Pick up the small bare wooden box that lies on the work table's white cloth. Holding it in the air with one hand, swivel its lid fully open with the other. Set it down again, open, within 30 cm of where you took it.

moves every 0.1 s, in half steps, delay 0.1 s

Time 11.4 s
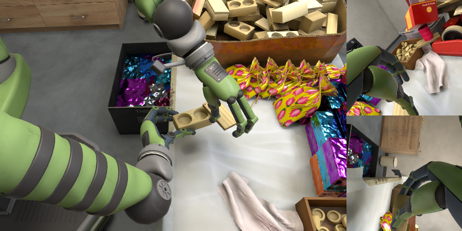C554 R496630331561550562433491573045t516514648i523575644m506574644e418530278 L520620326518597482430526567055t515495646i523424644m506424644e431547421

L534504553e514554540
L520502550e509548544
L509502544e505546545
L501500534e504534533
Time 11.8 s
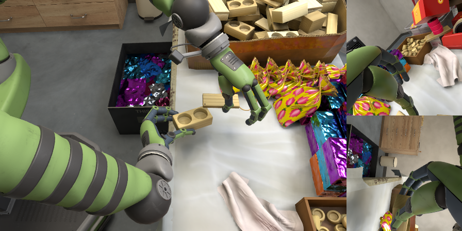C554 R496630331561550562432491573045t516514648i523575644m506574644e418530278 L530622335519597482430526567055t515495646i523424644m506424644e434556427

Rt501521500i498482496 L496500523e501524525
L496498512e501518514
L496496506e503514507
L498490501
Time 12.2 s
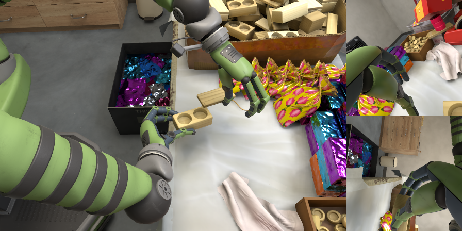C554 R496630331560550562432491573046t515514648i523575644m506574644e418530278 L530622340519597482430526567055t515494646i523424644m506424644e434561433

L495478498
L481450512
L464428529
L467438530
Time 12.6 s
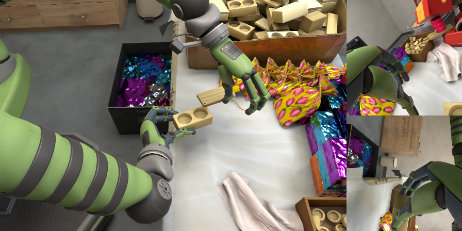C554 R496630331560550562432491573046t515514648i523575644m506574644e418530278 L529619340519597482430526567055t515494646i523424644m506424644e433560434

hold
hold
L498498501
hold
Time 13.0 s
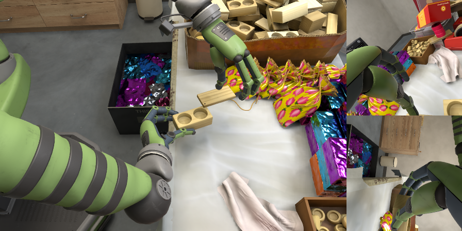C554 R496630331561550562432491573046t515514648i523575644m506574644e418530278 L525611344519596482430526567055t515494646i523424644m506424644e430554439

hold
L497498499
R497506499 L493496503
R497522499 L483492511
